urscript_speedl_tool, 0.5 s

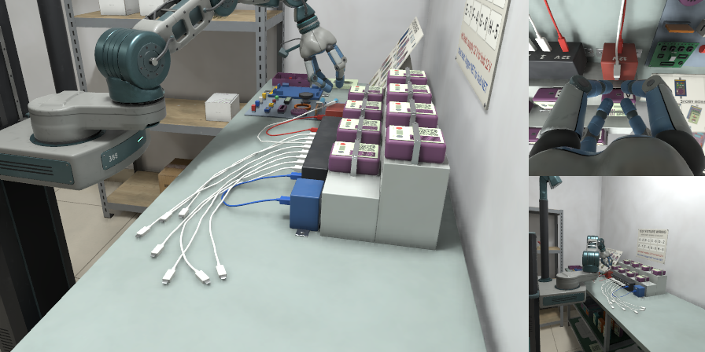R 192 332 1288, 43 90 -10, 78 -30 55, 26, tips 0 -22 158, 22 0 158, 0 22 158, -22 0 158. Base. Camera 1276, 0 44 90, 100 1 0

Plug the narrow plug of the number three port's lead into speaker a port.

speedl(in_tool([-0.002, 0.002, -0.002, 0.01, 0.03, 0.01]), a=5)
rq_move(214)
set_thumb([0.000, 0.000, 0.000])
set_index([0.000, 0.000, 0.000])
set_middle([0.000, 0.000, 0.000])
set_ring([0.000, 0.000, 0.000])
set_base([0.000, 0.000, 0.000])
